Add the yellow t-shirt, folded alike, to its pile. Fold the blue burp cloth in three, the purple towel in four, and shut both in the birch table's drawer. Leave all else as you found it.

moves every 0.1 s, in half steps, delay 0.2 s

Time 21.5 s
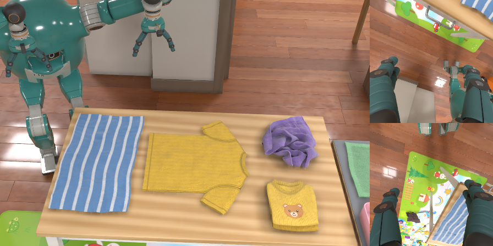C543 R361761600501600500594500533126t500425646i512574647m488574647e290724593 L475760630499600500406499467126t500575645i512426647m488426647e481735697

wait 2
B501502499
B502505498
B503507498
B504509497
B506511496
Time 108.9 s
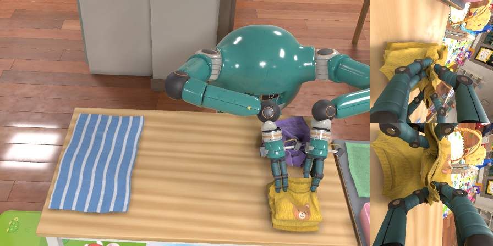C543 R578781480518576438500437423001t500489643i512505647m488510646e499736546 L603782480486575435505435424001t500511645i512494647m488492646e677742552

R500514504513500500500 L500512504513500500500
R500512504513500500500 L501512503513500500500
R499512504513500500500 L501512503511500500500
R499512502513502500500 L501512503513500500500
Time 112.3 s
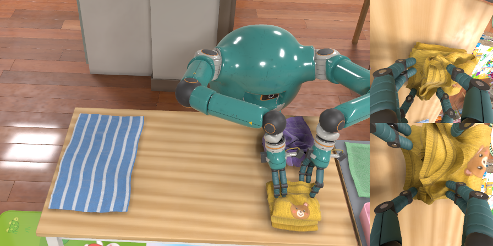C543 R579787486517596478500478402055t500463645i512536647m488536647e508740542 L603788486485596475506476403061t500540645i512462647m488461647e669743548

R500500504508500501500 L500498504508500501500
R500498504508500501500 L500500504509500499500
R499500504508502501500 L498500506508500501500
R500498504509500499500 L500500504508500501500
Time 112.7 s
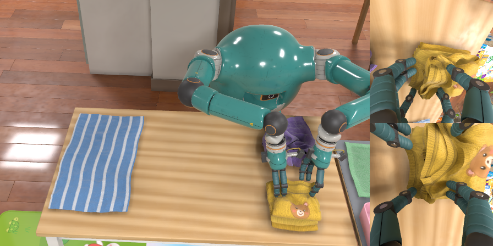C543 R579787487517597485500484401059t500461645i512538647m488538647e510740541 L603788487484597482506482402061t500540645i512462647m488461647e667743547

R500498504509500499500 L502500505508500501500
R500500504508500501500 L500498504506500500500
R500500504506500500500 L500498504507500498500
R500500504504500500500
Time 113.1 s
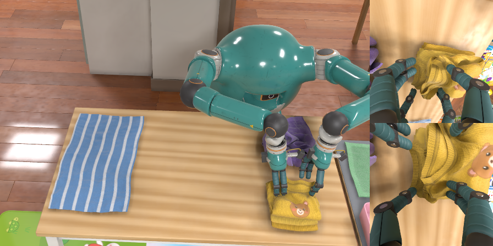C543 R579787489517598491500491400059t500461645i512538647m488538647e512740541 L603788488484598488506489401061t500540645i512462647m488461647e665744547

L499500502502500501500
hold
hold
hold
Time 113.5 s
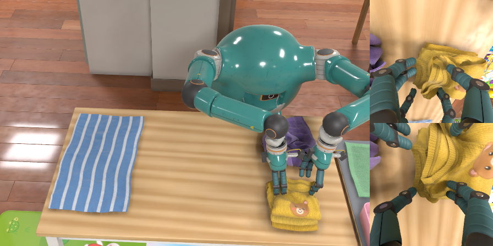C543 R579787489517598494500494400059t500461645i512538647m488538647e513740541 L603787489484598491506492401061t500540645i512462647m488461647e664743546

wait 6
R501492498497500501500t500496500i500504500m500504500 L499492497496500499500t500504500i500496500m500496500
R499484497494500500500t500487500i500513500m500512500 L500484496494500500500t500513500i500487500m500487500
R499482497494500500500t500479500i500520500m500520500 L499482497494500500500t500521500i500479500m500479500
R500484496494500500500t500481500i500519500m500519500 L499484497494500500500t500518500i500481500m500482500
R502486494496500500500 L500486496496500500500
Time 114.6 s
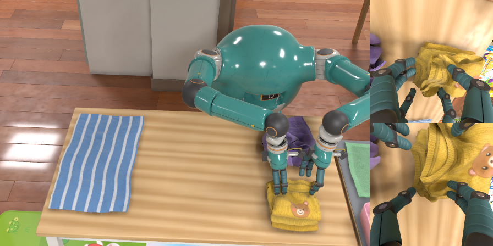C543 R579785489516598492500492400066t500458646i512541647m488541647e513740541 L603786488484598489506490401068t500543645i512458647m488458647e664743547

R500488494496500500500 L502488494496500500500
R500492494 L500492494t500502500
R500496496498500499500 L498494493
R500498494 L498498493
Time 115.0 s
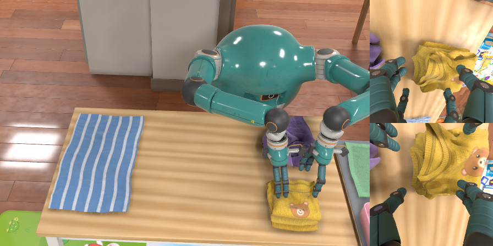C543 R579782488516598488500488401103t500439646i512560647m488559647e513738542 L603783487484598485506486401103t500561646i512440647m488441647e664741547

R499500491 L501500492m500499500
R500500489 L502500490
R500500489 L499500491
R499500491502500501500 L497500490
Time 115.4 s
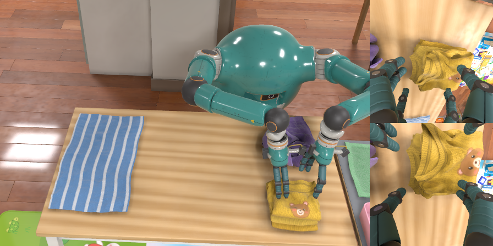C543 R579781486517598488500487401104t500439646i512560647m488560647e513738541 L603782486484598485506485401105t500562646i512440647m488440647e663741547

R499500491 L499500491502500501500
R501500492 L501500492
R500500494502500501500 L500502494
R500502496 L500502496503500499500
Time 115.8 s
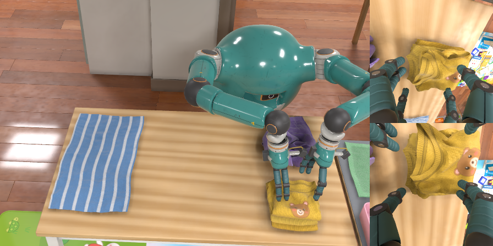C543 R578781484516598489500488401104t500439646i512560647m488560647e515739541 L603782484484598485506486401105t500562646i512440647m488440647e661741546

R501504498 L499504497
R501508498503500499500 L499508497
R501510498 L501510498502500501500
R499514497502500501500 L501514498
